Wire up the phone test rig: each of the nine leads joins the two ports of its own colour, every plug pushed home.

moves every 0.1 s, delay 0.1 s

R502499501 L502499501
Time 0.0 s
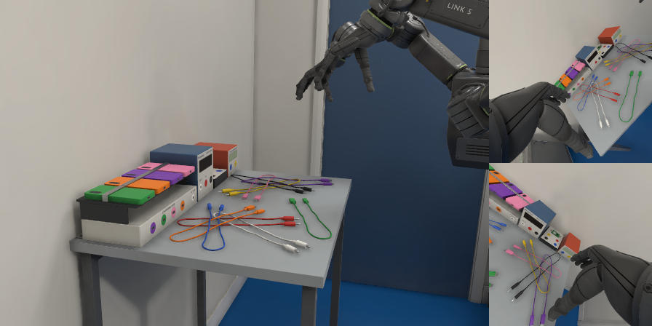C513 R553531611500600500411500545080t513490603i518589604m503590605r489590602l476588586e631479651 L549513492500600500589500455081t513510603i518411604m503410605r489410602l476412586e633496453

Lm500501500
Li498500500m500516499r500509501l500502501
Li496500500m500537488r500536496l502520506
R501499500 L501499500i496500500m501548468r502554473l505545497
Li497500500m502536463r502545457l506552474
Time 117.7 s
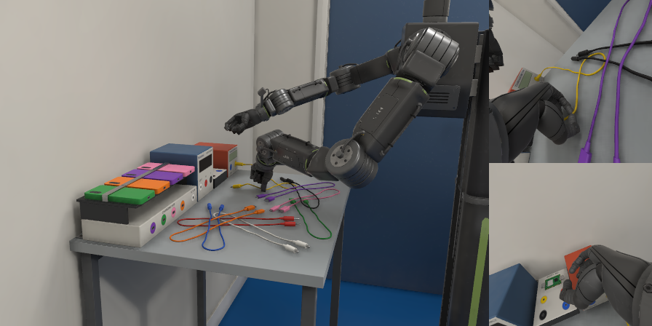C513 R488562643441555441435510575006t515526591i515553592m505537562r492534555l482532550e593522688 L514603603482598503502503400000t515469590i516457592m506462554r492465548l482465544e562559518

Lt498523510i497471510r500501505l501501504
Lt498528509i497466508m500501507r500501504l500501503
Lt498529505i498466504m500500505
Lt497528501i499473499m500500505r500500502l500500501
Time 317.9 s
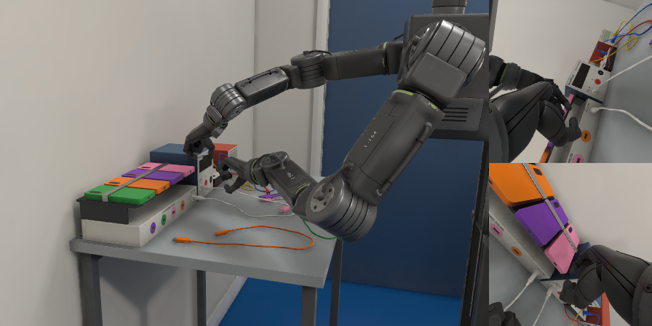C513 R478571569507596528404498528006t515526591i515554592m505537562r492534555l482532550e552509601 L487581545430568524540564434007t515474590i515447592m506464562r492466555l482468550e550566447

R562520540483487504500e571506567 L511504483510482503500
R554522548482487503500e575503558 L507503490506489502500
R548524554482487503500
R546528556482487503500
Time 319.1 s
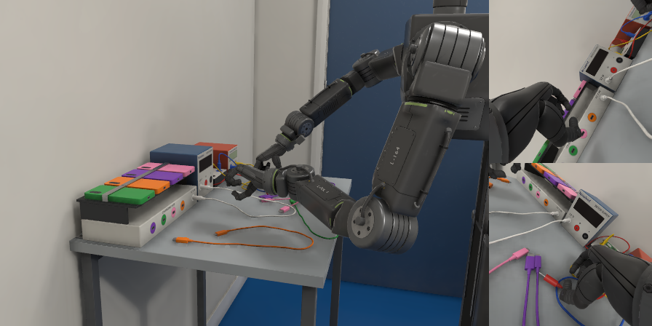C513 R518594603497599483400497496006t515526591i515554592m505537562r492534555l482532550e601509630 L489583540425564518548571448007t515474590i515447592m506464562r492466555l482468550e560570449

hold
hold
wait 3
R501499497
hold
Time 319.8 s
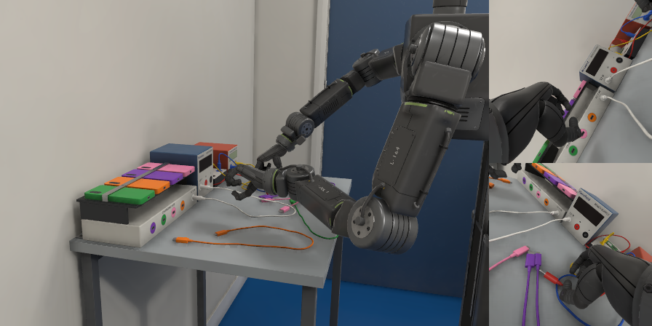C513 R518594604498598482400497496006t515526591i515554592m505537562r492534555l482532550e601509630 L489583540425564518548571448007t515474590i515447592m506464562r492466555l482468550e560570449

hold
R500498498
hold
hold
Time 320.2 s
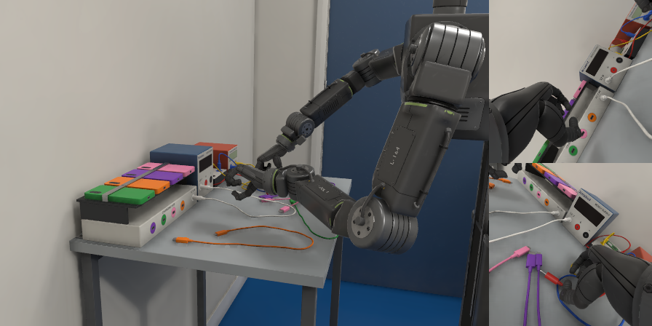C513 R518594603498598482400497496006t515526591i515554592m505537562r492534555l482532550e601509630 L489583540425564518548571448007t515474590i515447592m506464562r492466555l482468550e560570449

hold
R500507500
R500515501500499501500
R500520501
R500520501500499500500 L500499499
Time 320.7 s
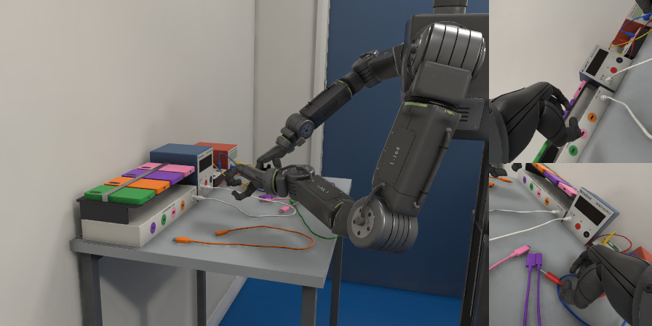C513 R518597603497598482400496496006t515526591i515554592m505537562r492534555l482532550e599511629 L489582540425564518548571448007t515474590i515447592m506464562r492466555l482468550e560570449

R500516500500499500500
R501512500
hold
hold
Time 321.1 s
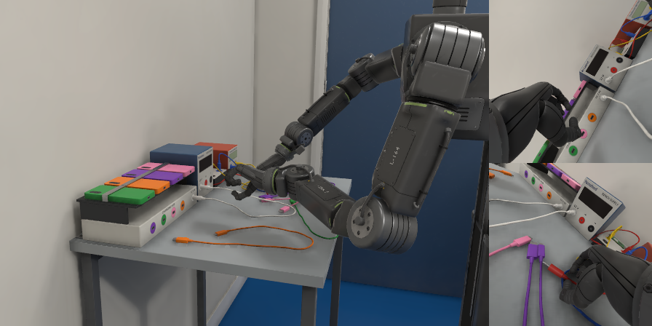C513 R518603604498598482400496494006t515526591i515554592m505537562r492534555l482532550e597513628 L489582540425564518548571448007t515474590i515447592m506464562r492466555l482468550e560570449

hold
Rt500501500i501497500
Rt500503500i501495500
hold
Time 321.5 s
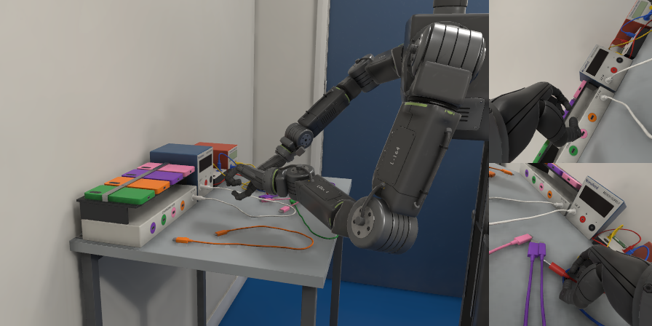C513 R518603604497598482400496494005t515526591i515552592m505537562r492534555l482532550e597513628 L489582540425564518548571448007t515474590i515447592m506464562r492466555l482468550e560570449

Ri500495500
Rt499503500i500495500
Rt499503500i500495500
Rt500504499i501495499
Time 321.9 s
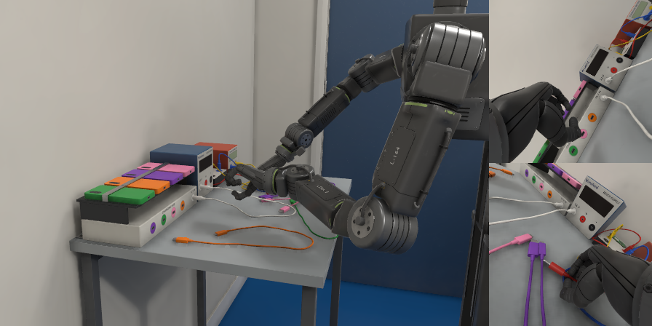C513 R518603604497598482400496494000t515528591i516546592m505537562r492534555l482532550e597513628 L489582540425564518548571448007t515474590i515447592m506464562r492466555l482468550e560570449

Rt500505500i501495499
Ri501495499
Rt500501499i500499499
Rt500505497i500496497m500500499r500500499l500501499
